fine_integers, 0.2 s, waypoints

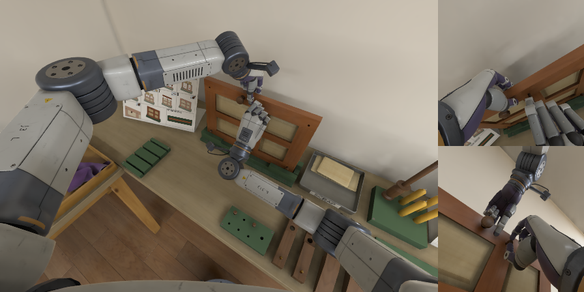R 629 -97 297, 86 -50 -2, 2 -1 100, 2, tips 18 34 107, 18 57 108, 6 45 63, -10 43 55, -22 42 51. L 667 -71 311, 1 -10 -100, -88 48 -6, 18, tips 15 -35 126, 22 -68 128, 3 -68 129, -10 -40 66, -22 -39 59. Base. Head 4 50. Camera 126 5 697, 64 5 -77, 7 -100 0
62917,-9661,29743,14316,8229,8056,197,1781,3383,10663,1845,5683,10799,649,4478,6278,-1032,4302,5520,-2193,4211,5058,66692,-7118,31146,15778,-26705,1400,1827,1523,-3502,12610,2240,-6824,12828,342,-6834,12944,-960,-4023,6613,-2152,-3923,5924,0,0,0,710,8744

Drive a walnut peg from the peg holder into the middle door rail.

64175,-10359,29752,14316,8230,8050,0,1867,4319,10185,2063,4756,10275,646,4476,6288,-1000,4263,5569,-2150,4209,4992,66690,-7127,31111,15831,-26722,1326,366,1598,-6034,11703,2146,-5607,12564,416,-5486,12497,-962,-3973,6548,-2048,-3870,5932,-9,-28,-2,715,8742
